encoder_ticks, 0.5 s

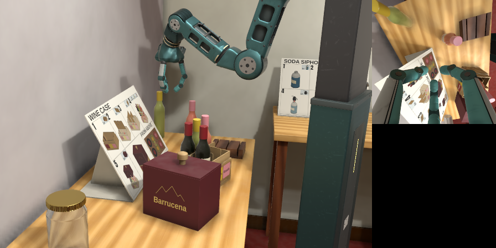R joints -13 8 116 -23 -90 -151, 456 43 240, 0 0 -100, -92 40 0, 29, tips 0 -23 152, 20 12 152, -19 11 152. Torso joints 812. Base. Camera -409 1209 537, 54 -79 -28, -82 -57 2
1901,2139,3373,1792,1020,333,29,0,-23,152,20,12,152,-19,11,152,812,0,0,2048

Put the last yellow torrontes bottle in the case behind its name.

1896,2137,3377,1788,1018,336,29,0,-23,152,20,12,152,-19,12,152,812,40,-2,1984
